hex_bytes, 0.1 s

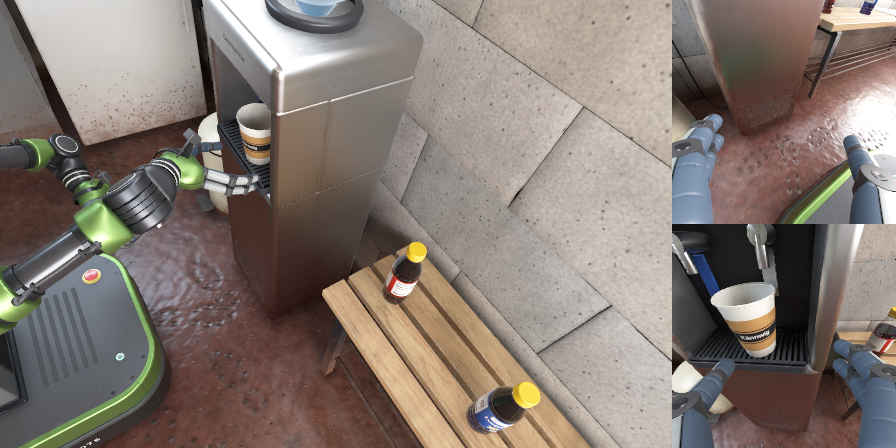R -129 589 584, 69 40 61, 67 0 -75, 108, tips 0 -63 145, 12 62 147, -12 62 147. L -406 889 660, 83 55 -5, -4 -4 -100, 126, tips 0 75 145, 12 -74 147, -12 -74 147. Camera 1335, 11 79 61, 99 -14 0

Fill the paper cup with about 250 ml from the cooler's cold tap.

8837697CC80086D80C258800800800800800800800800800800800800800800800000800800800800800800800800800
